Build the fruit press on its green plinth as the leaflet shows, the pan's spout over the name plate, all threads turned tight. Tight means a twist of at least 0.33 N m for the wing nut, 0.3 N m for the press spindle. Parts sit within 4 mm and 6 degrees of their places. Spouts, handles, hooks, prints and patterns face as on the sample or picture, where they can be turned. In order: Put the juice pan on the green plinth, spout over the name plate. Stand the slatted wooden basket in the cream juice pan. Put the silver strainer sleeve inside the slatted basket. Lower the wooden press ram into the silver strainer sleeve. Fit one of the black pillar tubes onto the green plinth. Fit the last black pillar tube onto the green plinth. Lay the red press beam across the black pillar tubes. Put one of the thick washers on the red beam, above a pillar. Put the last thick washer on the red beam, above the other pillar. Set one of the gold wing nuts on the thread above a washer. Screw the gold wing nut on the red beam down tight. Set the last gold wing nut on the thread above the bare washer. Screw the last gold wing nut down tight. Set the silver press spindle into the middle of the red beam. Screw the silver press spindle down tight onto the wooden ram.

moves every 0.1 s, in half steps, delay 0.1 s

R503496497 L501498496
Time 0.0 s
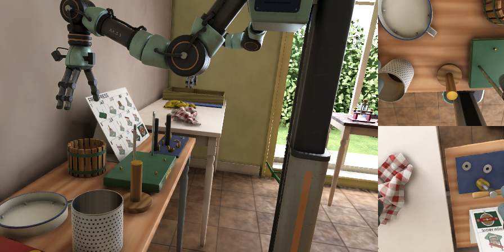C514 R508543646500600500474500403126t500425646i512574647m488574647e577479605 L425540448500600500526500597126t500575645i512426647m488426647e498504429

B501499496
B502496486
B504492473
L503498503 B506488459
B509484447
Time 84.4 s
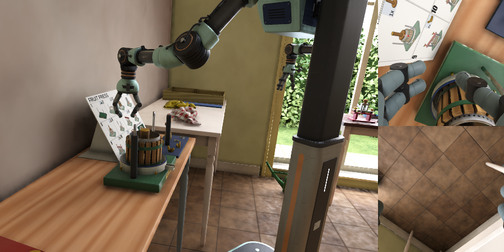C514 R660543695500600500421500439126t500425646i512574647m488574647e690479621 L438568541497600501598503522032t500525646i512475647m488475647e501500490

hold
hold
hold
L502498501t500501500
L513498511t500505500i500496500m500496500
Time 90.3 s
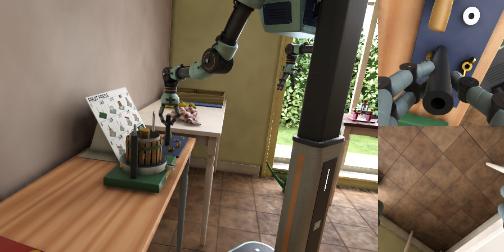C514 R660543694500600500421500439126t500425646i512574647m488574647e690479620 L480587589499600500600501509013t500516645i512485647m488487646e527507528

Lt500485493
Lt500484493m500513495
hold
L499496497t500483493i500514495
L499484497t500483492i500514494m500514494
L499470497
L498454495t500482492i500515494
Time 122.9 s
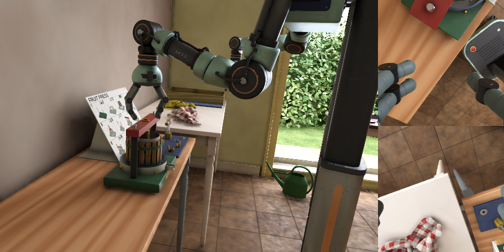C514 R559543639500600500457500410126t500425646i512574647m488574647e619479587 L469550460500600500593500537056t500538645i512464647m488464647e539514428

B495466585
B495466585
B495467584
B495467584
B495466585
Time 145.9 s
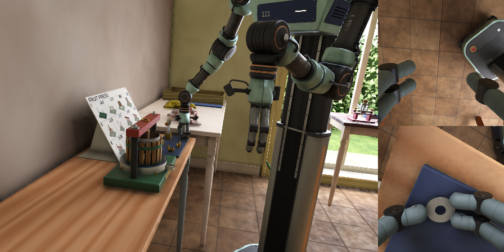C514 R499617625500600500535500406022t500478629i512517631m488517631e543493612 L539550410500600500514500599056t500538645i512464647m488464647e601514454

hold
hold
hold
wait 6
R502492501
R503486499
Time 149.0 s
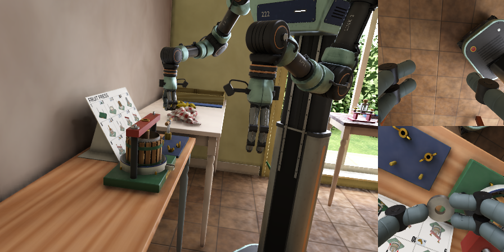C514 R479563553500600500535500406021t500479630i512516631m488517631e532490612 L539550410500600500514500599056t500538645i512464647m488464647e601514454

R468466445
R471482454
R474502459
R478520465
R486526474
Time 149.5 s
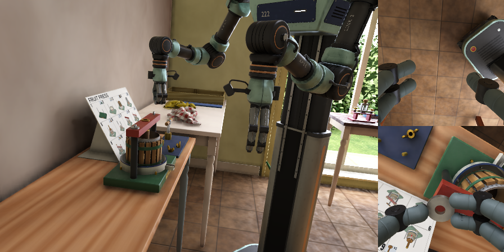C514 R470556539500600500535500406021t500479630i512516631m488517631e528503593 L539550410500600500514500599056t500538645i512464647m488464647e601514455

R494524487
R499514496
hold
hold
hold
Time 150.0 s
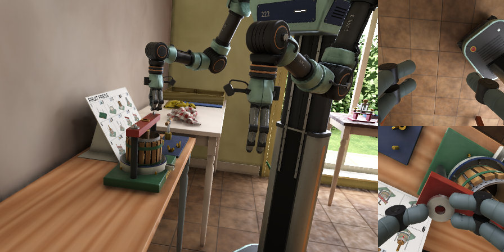C514 R467561535500600500535500406021t500479630i512516631m488517631e529508585 L539550410500600500514500599056t500538645i512464647m488464647e601514455

R502498501
R502500501
R502502501
R502504501
R502508501t500508496i500494498m500493497
R502510501
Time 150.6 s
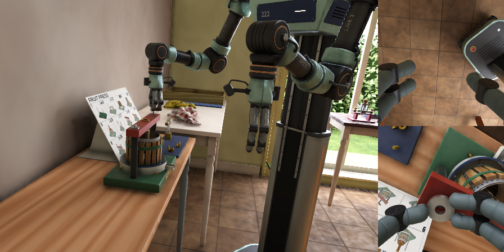C514 R467562535500600500535500406021t500479630i512516631m488517631e529508585 L539550410500600500514500599056t500538645i512464647m488464647e601514455

R504508499
R502510501
R502510501
R502508501
R502508501
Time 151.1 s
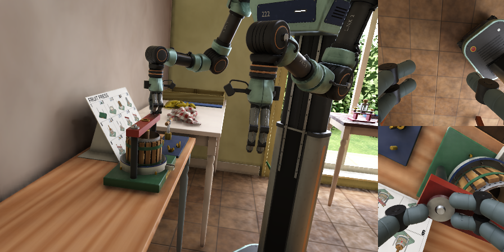C514 R467565535500600500535500406020t500479630i512516631m488517631e530508584 L539550410500600500514500599056t500538645i512464647m488464647e601514454

hold
R502502501
hold
hold
R502498501
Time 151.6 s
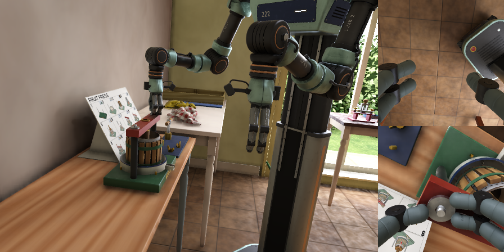C514 R467566535500600500535500406021t500479630i512516632m488517631e531509583 L539550410500600500514500599056t500538645i512464647m488464647e601514455

hold
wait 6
Rt500505498i500495498m500495498
Rt500502499i500499499m500498499
Rt500499500i500501500m500501500
Rt500497500i500503500m500503500
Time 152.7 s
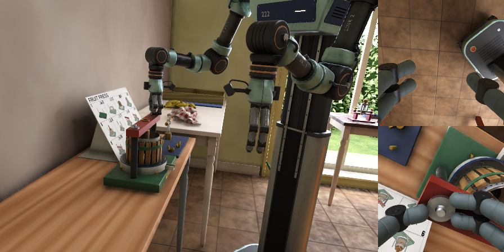C514 R467566535500600500535500406021t500479630i512516632m488517631e531509583 L539550410500600500514500599056t500538645i512464647m488464647e601514455

Rt500496500i500504500m500504500
Rt500492500i500510500m500508500
Rt500495500
Ri500506499
hold
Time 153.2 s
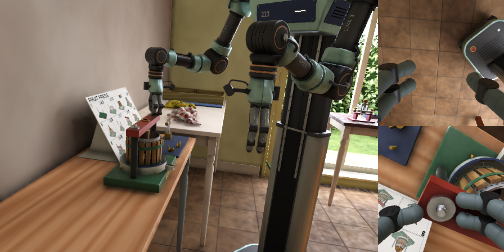C514 R467566535500600500535500406034t500473630i512524632m488524631e531509583 L539550410500600500514500599056t500538645i512464647m488464647e601514455

Rm500501499
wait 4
R503494499
R502486501
R502478501
R504472501
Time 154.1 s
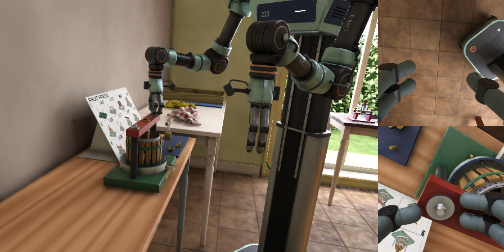C514 R467565535500600500535500406037t500472630i512526631m488526630e530508584 L539550410500600500514500599056t500538645i512464647m488464647e601514455

R504472499
R503482499
R502492501
hold
hold
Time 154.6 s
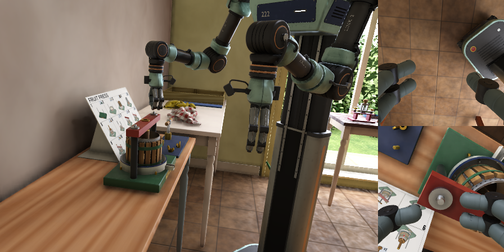C514 R467560535500600500535500406037t500472630i512526631m488526630e529507585 L539550410500600500514500599056t500538645i512464647m488464647e601514455

Rm500501500
Rt500494507i500507507m500507507
Rt500481514i500522515m500522515
Rt500468516i500533516m500533516
Rt500462510i500536510m500536510
hold
Rt500483499i500515499m500514500
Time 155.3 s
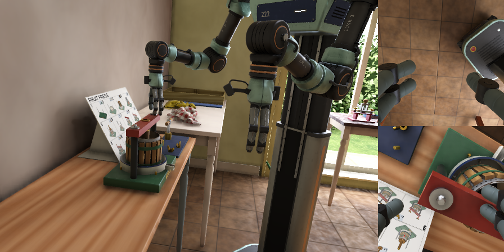C514 R467560535500600500535500406099t500442647i512558648m488558647e529507585 L539550410500600500514500599056t500538645i512464647m488464647e601514455

Ri500507499m500507499
Ri500504499
R504494499500502500500t500505499i500496499m500496499
R510482501500504500500t500512500i500488500m500489500
R519470507500508500500m500489500
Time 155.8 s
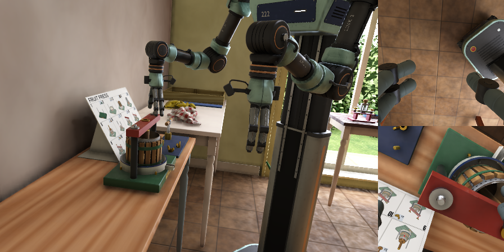C514 R467560535500600500534500406126t500426646i512573647m488572647e529507585 L539550410500600500514500599056t500538645i512464647m488464647e601514455

R532468511500516500500t500510500i500489500m500489500
R545476516500524500500t500507500i500489500m500489500
R549494517500530500500t500506500i500489500m500489500
R550516520500534500500t500505500i500489500m500489500
R552540522500540500500t500506499i500489499m500489499
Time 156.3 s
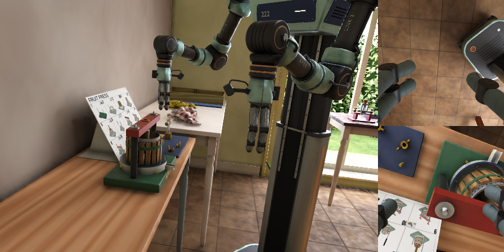C514 R476554538500600500518500402095t500442646i512554647m488554647e532504594 L539550410500600500514500599056t500538645i512464647m488464647e601514455

R554560527500546500500t500507500i500489500m500489500
R560578535500554500500t500508500i500489500m500489500
R561586544500560500500t500508500i500488500m500488500
R550584551500558500500t500509500i500488500m500488500
R532576553500552500500t500509500i500488500m500488500
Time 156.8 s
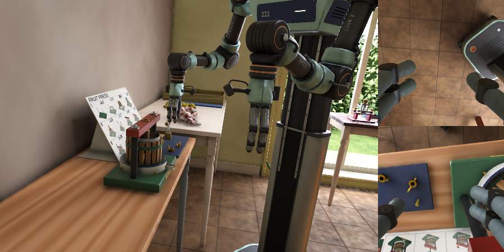C514 R490572546500600500472500404070t500452646i512539647m488539647e547502601 L539550410500600500514500599056t500538645i512464647m488464647e601514454

R508574556500548500500t500509500i500495500m500495500
R487570555500542500500t500511500i500495500m500495500
R472572550500540500500t500512500
R465566541499534502500t500501499
R469554529499526502500t500504499i500494499m500494499
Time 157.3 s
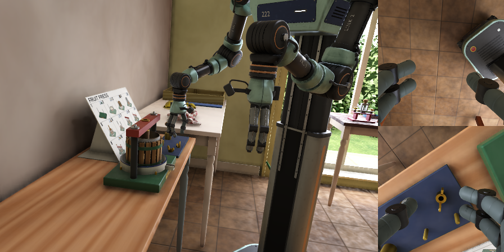C514 R491592561501600500434501424044t500466646i512528647m488528647e549501603 L539550410500600500514500599056t500538645i512464647m488464647e601514454

R480534521500516500500i500499500m500499500
R492516510t500508499i500497499m500496499
Rt500503500i500502500m500502500
Rt500502500i500499500m500499500
Rt500500501i500502501m500502501
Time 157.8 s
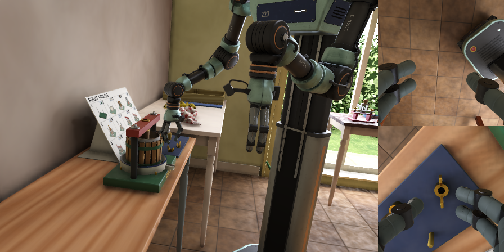C514 R486601566501600500425500434035t500472645i512525646m488525646e545503600 L539550410500600500514500599056t500538645i512464647m488464647e601514454

R500500500t500504500i500498500m500498500
R500514500499500502500t500504500
R500528500t500503499i500497499m500497499
R502536501t500502500i500498500m500499500
R503538499t500503500i500497500m500497500
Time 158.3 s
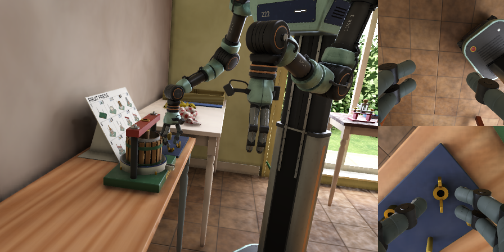C514 R485605566500600500425500434030t500476645i512523646m488523646e546504598 L539550410500600500514500599056t500538645i512464647m488464647e601514454

R502532501t500499500i500501500m500501500
R503524499t500503499i500497499m500497499
R500510500t500499500i500501500m500501500
R502502501t500500501
Rm500501501
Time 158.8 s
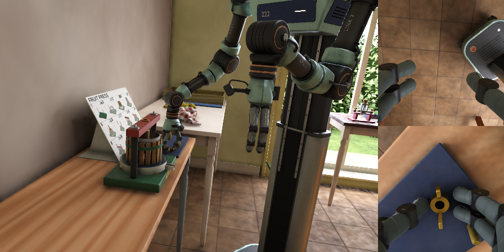C514 R485612566500600500425500434027t500477645i512521646m488522646e545507592 L539550410500600500514500599056t500538645i512464647m488464647e601514454

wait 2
Rt500501500m500499500
Rt500506500i500496501m500495500
hold
Rt500505500i500495500m500495500
Rt500506500i500494500m500495500
Rt500505500i500494500m500495500
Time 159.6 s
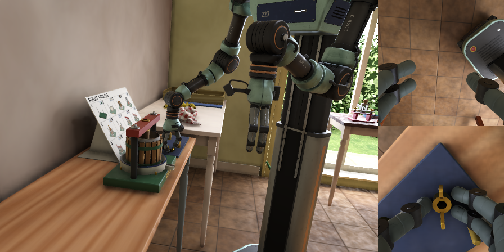C514 R486612566500600500425500434020t500482646i512519647m488518647e545507592 L539550410500600500514500599056t500538645i512464647m488464647e601514454

Rt500505500i500495500m500495500
Rt500502499i500498499m500499499
Rt500507497i500495498m500495498
Rt500512495i500492497m500492497
Rt500514494i500490496m500490496
